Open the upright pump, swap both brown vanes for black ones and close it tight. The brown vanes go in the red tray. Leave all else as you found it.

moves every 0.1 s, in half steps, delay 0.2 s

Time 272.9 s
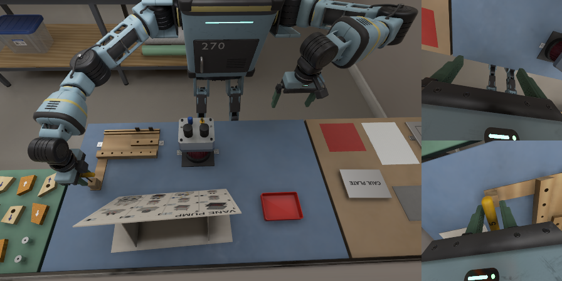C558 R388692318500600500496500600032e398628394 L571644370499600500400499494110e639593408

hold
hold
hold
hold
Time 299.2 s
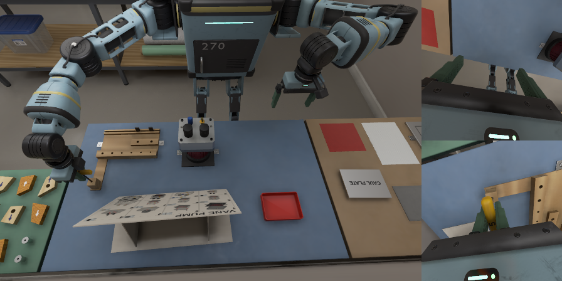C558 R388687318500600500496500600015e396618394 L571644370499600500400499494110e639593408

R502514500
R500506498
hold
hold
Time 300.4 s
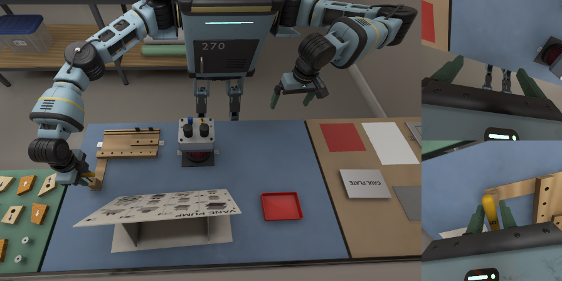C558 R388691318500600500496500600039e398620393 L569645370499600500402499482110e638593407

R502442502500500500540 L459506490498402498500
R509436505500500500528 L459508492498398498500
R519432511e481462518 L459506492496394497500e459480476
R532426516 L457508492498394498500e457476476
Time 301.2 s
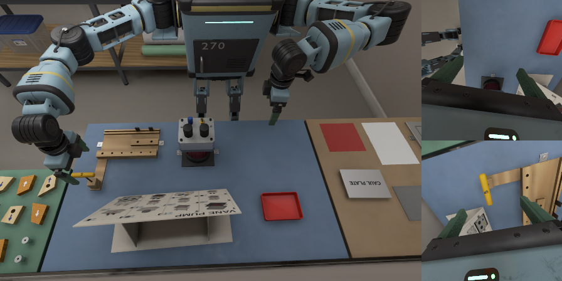C558 R395667322500600500496500600110e391608399 L552648367503600500501500400110e622585396

R579460539 L456508494500394500500e455478486
R583474542501498496500 L457506492500394498500
R587486542501496496500e495488507 L457506492500396498500
R589494542501496496500 L455506492500396500500
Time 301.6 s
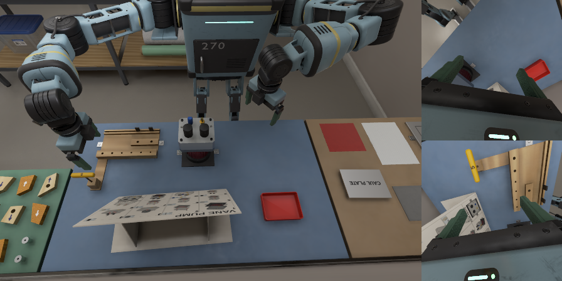C558 R409655329501600500495501600110e387604404 L543649365503600503571500430110e612582392

R589500544501496494500 L457508492500396500500
R589504544501496494500 L457508492500394500500
R587504542503496496500 L455506492500396500500e460480497
R589502542503496496500 L455506492500396502500e458478498
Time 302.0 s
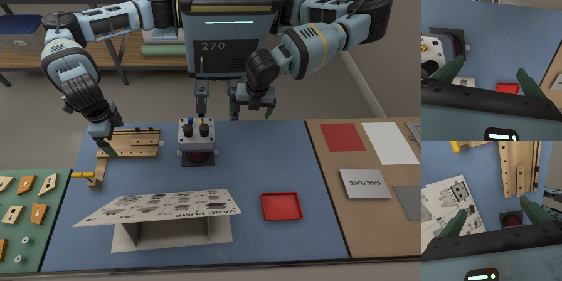C558 R428653338503600499493501600110e386603405 L534651363500600506600500499110e603580389

R591502543501496496500 L455508490500394502500e460482499
R589502542501496496500 L455506490500396502500e458480500
R587508542501496496500 L453510490502396502500e454482500
R586510538501496496500 L451510489500402502500e447482503
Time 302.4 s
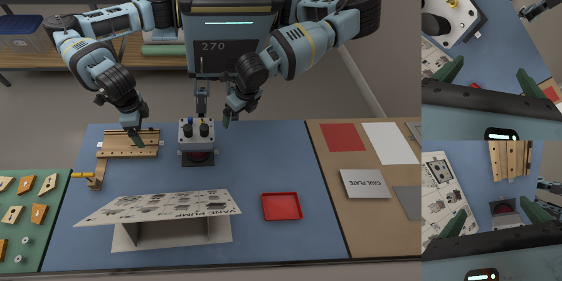C558 R447653348506600500490500600110e389602402 L524652361495600505572500570110e594576388

R583516531501498496500 L449514489498412502500e445482505
R570524520 L447522491500432502500
R555528510 L446528495500456500500
R538520501500498498500 L454522496500478500500
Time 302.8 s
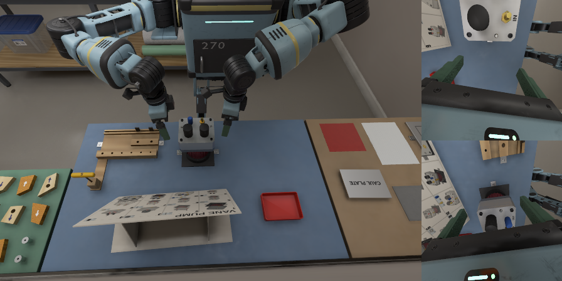C558 R466655356508600500488501599110e395602396 L513654359492600500508500600110e583572389

R524514501 L466520497
R512508500 L480512499
R506502499 L492504501
R502500500 L498500500
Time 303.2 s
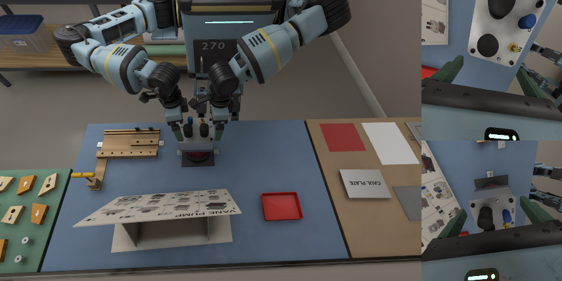C558 R474660357509600501487500599110e400604391 L504660358492600499487500599110e573574388

hold
hold
hold
R496512499500500500494 L490506497498500500494
R490524497 L482514496
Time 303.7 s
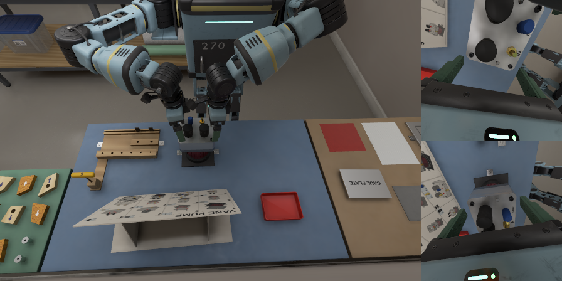C558 R475660357509600501487500599110e401604390 L502660358491600499487500599110e572575388

R488528498502502502500 L482520498
R490522501e494502503 L486518498
R491514509500500500500 L489510507500498502500
R494504515 L496504518
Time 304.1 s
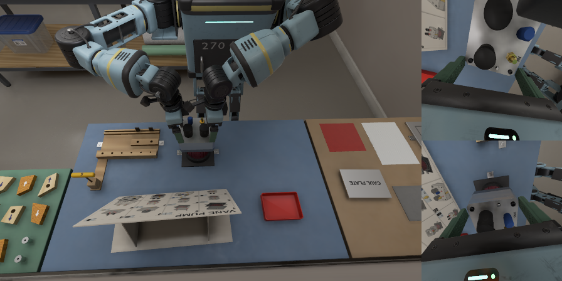C558 R474664357509600502488500599104e400606391 L500663358492600498487500599104e569577387

R518498517 L520500517500500500500
R541496512 L541502514
R543496498 L541502497
R519498478 L519500478
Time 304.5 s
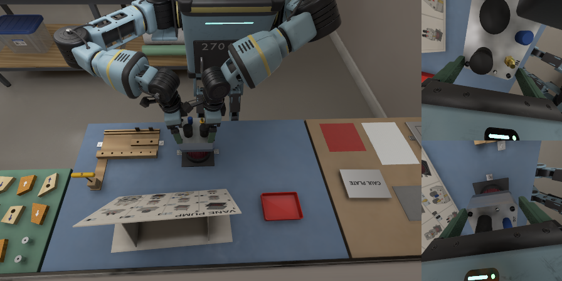C558 R475666358509600501488500599105e401605390 L500664359491600498487501599105e571575387

R477502473 L479498473
R450506483 L450498483
R451504501 L453496502
R479502521e477492519 L479498521
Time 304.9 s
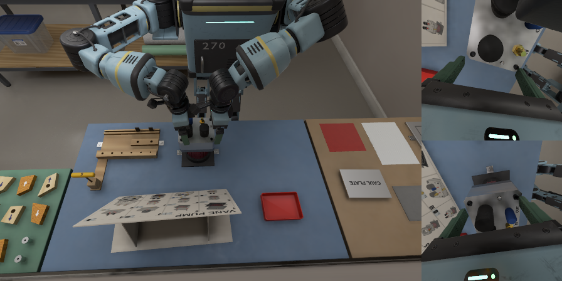C558 R478665356508600502487499599106e403606388 L503664357491600499488500599105e571578386

R523498527 L523502527
R552494517 L552502515
R549494497 L551502499
R521496479 L521502479
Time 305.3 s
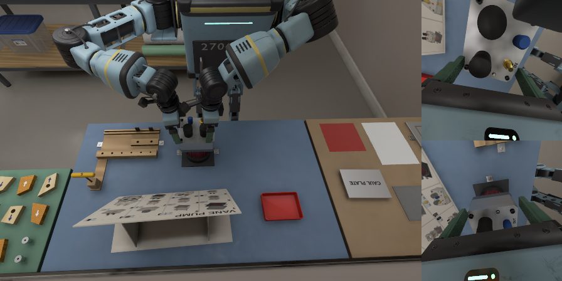C558 R472666358509600501489500599105e399605391 L498664358491600498488501599105e568577387

R477502473 L477498473
R450506485 L448498483
R451506503 L455496502
R479502521 L481498522
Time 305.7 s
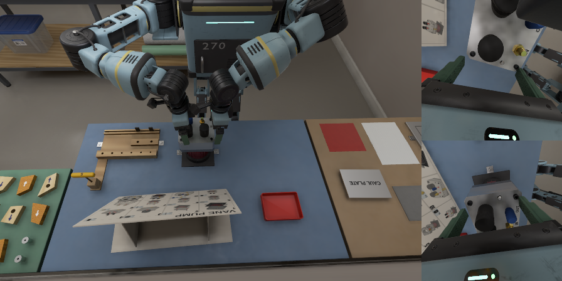C558 R476665356508600502488499599105e401606390 L502664357491600499488500599105e568579386

R523498525e505492497 L523502527
R550494515e532488476 L550502515
R551494497 L547502498
R521496479 L521500479
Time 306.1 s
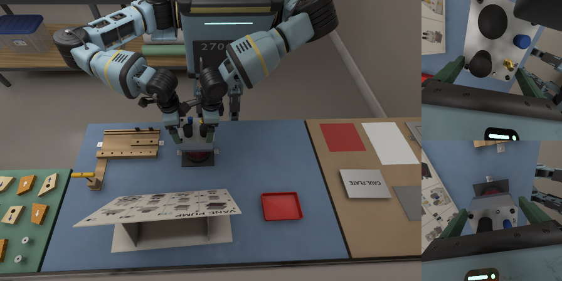C558 R474666358509600501489500599105e401605390 L500664359491600498487501599105e571576387

R477502473 L477498473
R448506485 L448498483
R447506503 L453496502
R479504521 L481498522
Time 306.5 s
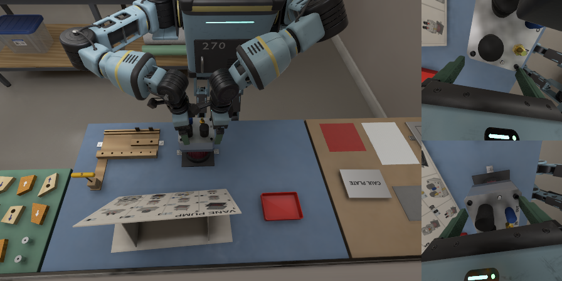C558 R478665356509600502488499599105e403605388 L503664357491600499488500599105e571578386

R525498526 L523502527
R552494515 L550502515
R551494497 L547502498
R521496479e523494483 L521500479
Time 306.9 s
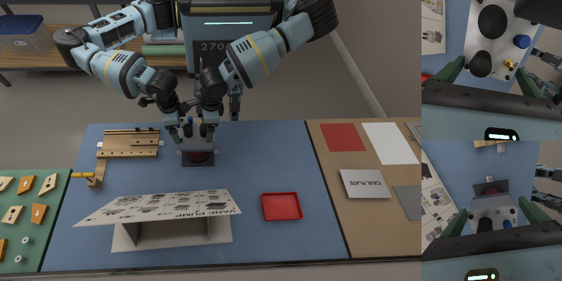C558 R472666358509600501489500599105e399606391 L498664358491600498488501599105e568576387

R475502472e493496505 L477498473
R448506485e468500524 L448498483
R449506503 L453496502
R479504521 L481500522
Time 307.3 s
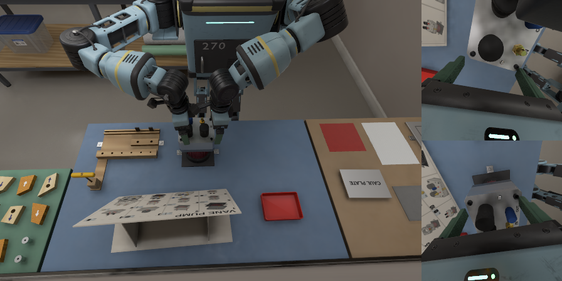C558 R478665356509600502488499599105e403605388 L503664357491600499488499599105e571578386

R525498526 L523502527
R552494515 L552502515
R549494497 L549502499
R519496478 L519500478
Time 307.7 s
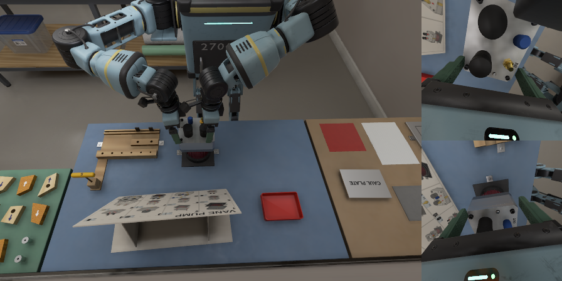C558 R474666358509600501489500599105e401605390 L500664359491600498487501599105e571575387

R475502472 L476496470
R448506485 L448498483
R451506503 L455496502
R479502521e477494519 L481498522
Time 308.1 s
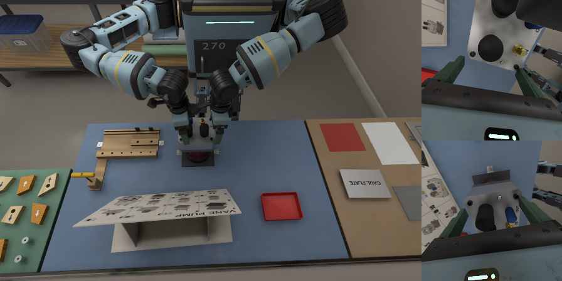C558 R478665356509600502488499599105e403606388 L503664357491600499488499599105e571578386

R525498528e506490497 L523502527
R552494515e532492476 L550502515
R551492497 L549502499
R519498478 L521502479
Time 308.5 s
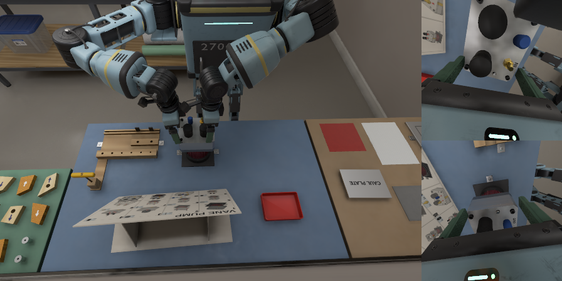C558 R474665358509600501489500599105e401605390 L500664359491600498487501599105e571575387

R475502472 L476498470
R448506485 L448498483
R451506503 L453496502
R481504522 L481498522
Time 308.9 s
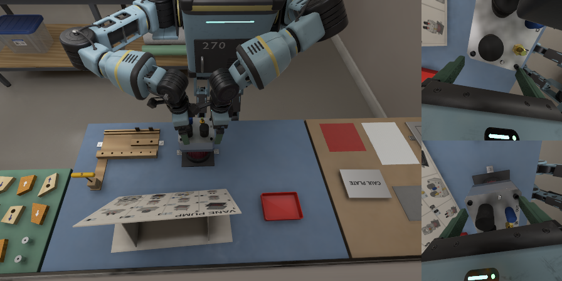C558 R476665356508600502488499599105e401606390 L502664357491600499488499599105e568578386

R525498528 L525502528
R552492515e530490476 L552502515
R551492497e536490473 L549502499
R521496479 L521500479
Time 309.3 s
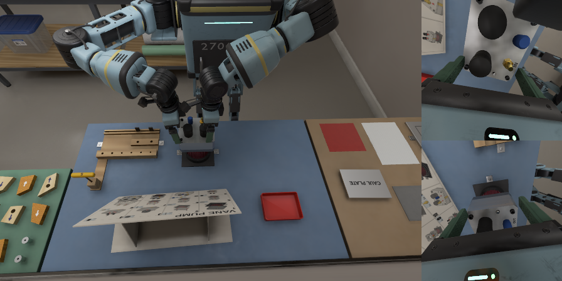C558 R472666358508600501489500599106e399606392 L498664358491600498488501599105e568576387

R477502473 L477496473
R448508485 L448500485
R447506501 L447498501
R477504521 L477500521
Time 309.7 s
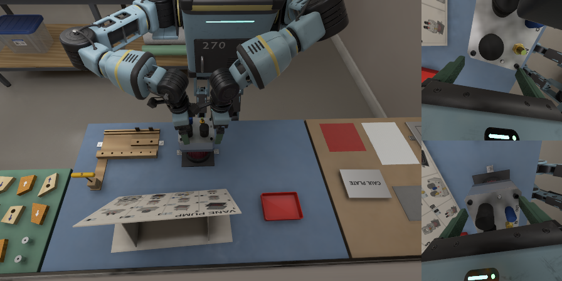C558 R478665356509600502488499599105e403605388 L504664357492600499488500599105e571577387

R523498527 L523502527
R552494515 L552502515
R551494497e538490471 L551502497
R521496479 L521500479
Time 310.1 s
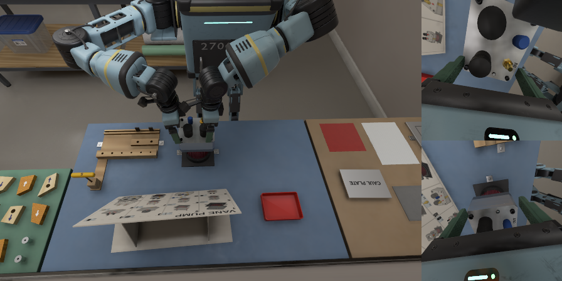C558 R472665358509600501489500599105e399606392 L498664358491600498488501599106e568576387

R475500472 L477498473
R448506485 L448496485
R449506503 L453496502
R479502521 L481498522
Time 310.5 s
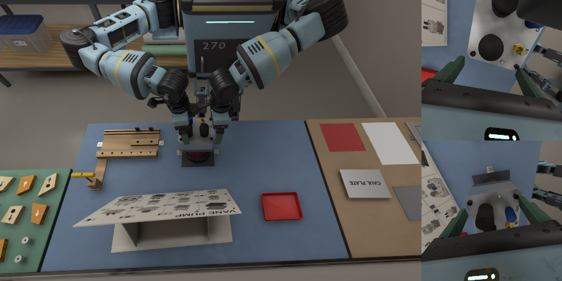C558 R478665356508600502488499599105e403605388 L504664357491600499488500599105e571577386

R525498528 L523502527
R552492515 L550502515
R551494497 L547502498
R521498479 L521500479
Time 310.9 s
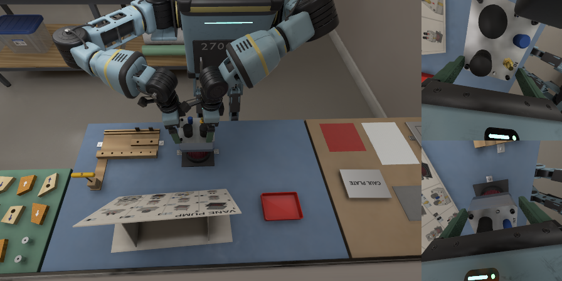C558 R472665358508600501489500599105e399606392 L498663358491600498488501599105e568576387

R479502473e495496503 L482498471
R454504484 L454498484
R454506494 L457498492
R477504503 L477500503
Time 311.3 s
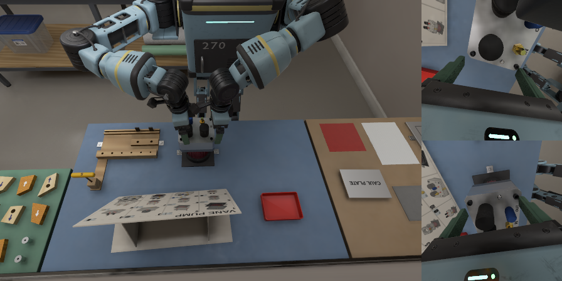C558 R477665356508600502488499599106e401605390 L502663357491600500488499599105e569578386

R497502510 L497500508
R503498506
hold
hold
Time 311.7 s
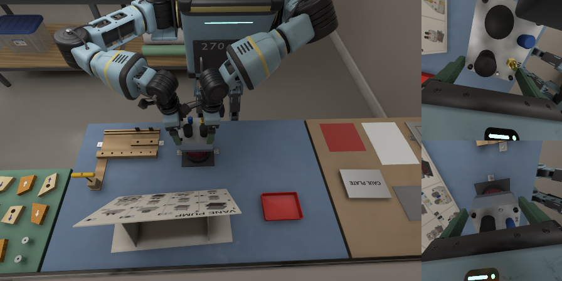C558 R472665357509600502488499599104e399605391 L498663357491600499487500599104e567577387

hold
L500500500
R499500506 L499500506
R498500516 L498500516
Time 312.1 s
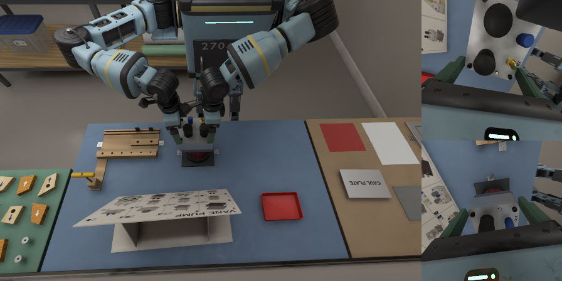C558 R472665357509600502488500599104e399605391 L498663357491600499487500599104e567577387

R512500518 L512502518
R536496515 L536502517
R546496506 L546504506
R534496486 L532502486
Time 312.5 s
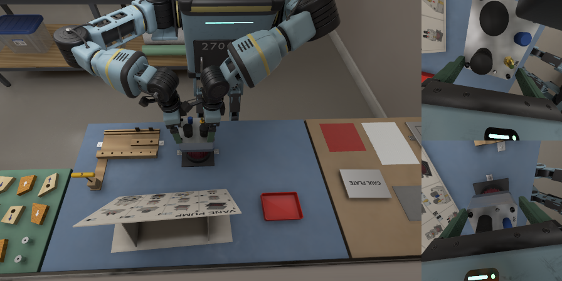C558 R473665358509600501488500599105e400605390 L499663359491600498487501599105e570575387

R500500474 L498498473
R459504476 L459496476
R445506492e464498527 L446496493
R460504513e468494526 L464498513
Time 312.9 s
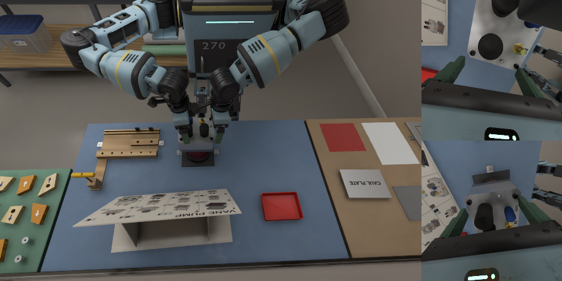C558 R479665356508600502488499599105e404606388 L505664357491600499487500599105e572577387

R500502526 L502502527
R543494524 L541502522
R556492506 L554504507
R538496487 L536502487
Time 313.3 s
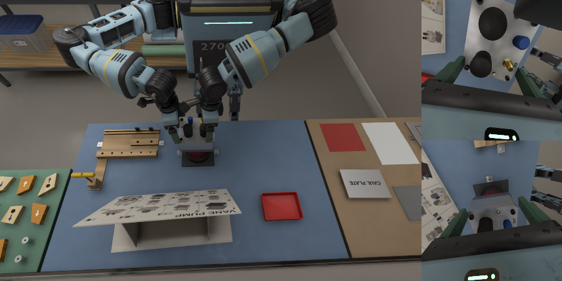C558 R471666358509600501489500599105e398605392 L497663358491600498488501599105e567576387

R498500473 L498498473
R457506476 L457498474
R445506492 L447496491
R462504513 L464496513
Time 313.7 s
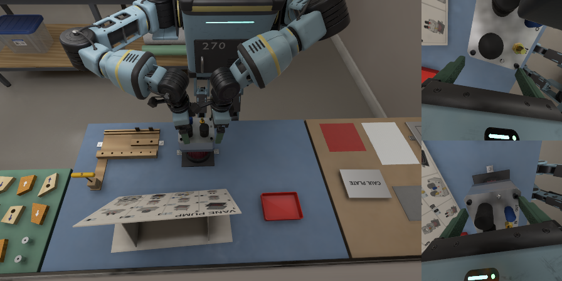C558 R478665356508600502488499599106e402606389 L504664357491600499488500599105e570578386

R502500527e491492509 L502502527
R543494524e520488485 L541504524
R556492506 L554502507
R540494487 L536502487
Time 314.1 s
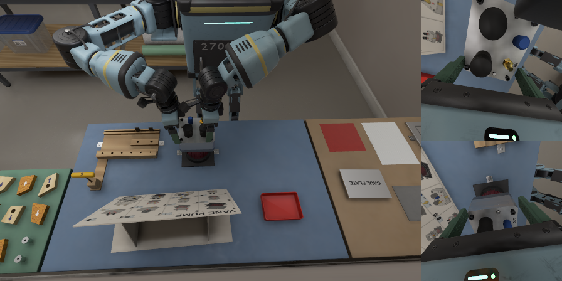C558 R471666358509600501489500599105e398606392 L497663358491600498488501599105e567576387

R500498474 L498498473
R457506476 L459498476
R445506492 L447496491
R462504513 L464496513
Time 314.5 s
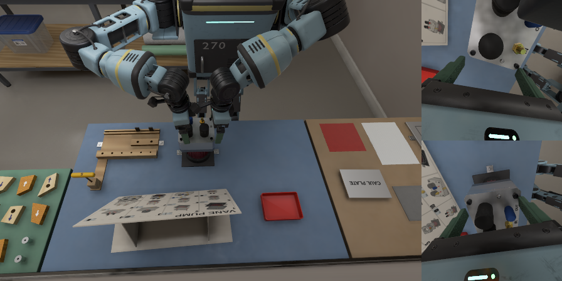C558 R479664356508600502488499599105e404605388 L505663357491600499487500599105e572577387

R502500527 L502502529
R543494524 L543502524
R556492506 L555502508
R540494487e532492476 L536502491
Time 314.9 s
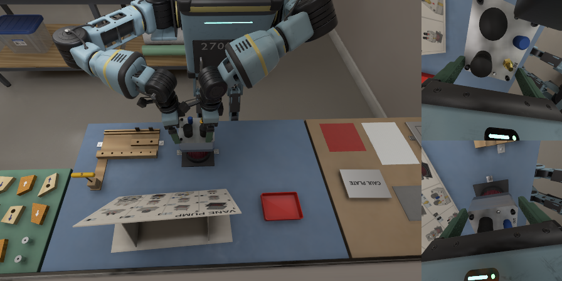C558 R472665358508600501489500599106e400606391 L498663358491600498488501599105e570575387

R500498474 L497498477
R457504476 L457498478
R445506492 L448498493
R464504513 L468498512
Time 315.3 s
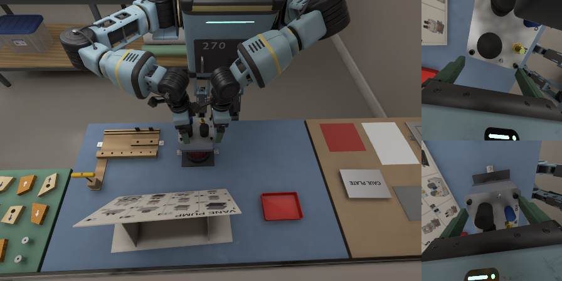C558 R479664356509600502488499599105e404605388 L504663357491600498487500599104e572576387

R504500527 L505500523
R541496524 L544502520
R550494505 L552502505
R532498484 L530502488
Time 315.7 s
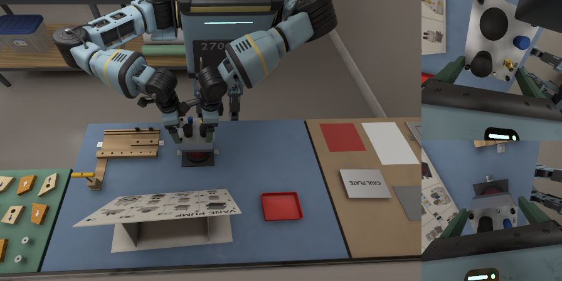C558 R472665358509600501488500599105e398606392 L498663358491600498487500599104e567577387

R494500471e507494495 L493500477
R459504476 L458498480
R446504493 L450496493
R468502512 L468496512
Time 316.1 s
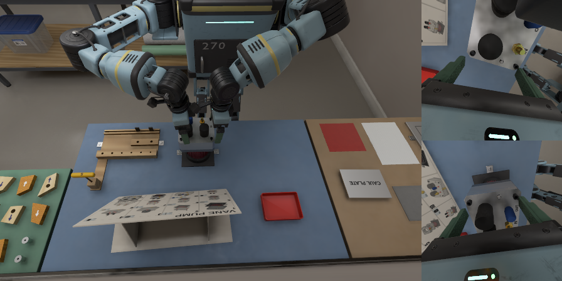C558 R477665356508600503488498599106e402605389 L503663357491600499487500599105e570578386

R507500525 L505502523
R542496520 L544504520
R550496505 L549502509
R530498486 L527502498
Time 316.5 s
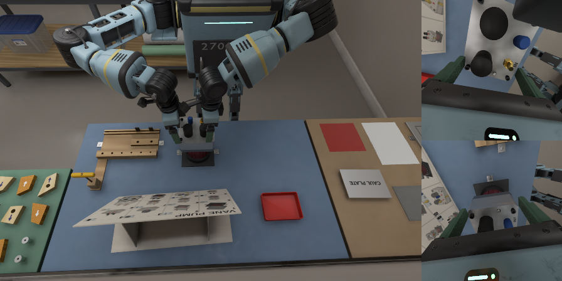C558 R472665358509600501488500599105e399605392 L498663358491600498487500599104e568577387

R493500477 L493500489
R456504480 L461498487
R448504495e466498528 L455496492
R468502512 L470496496
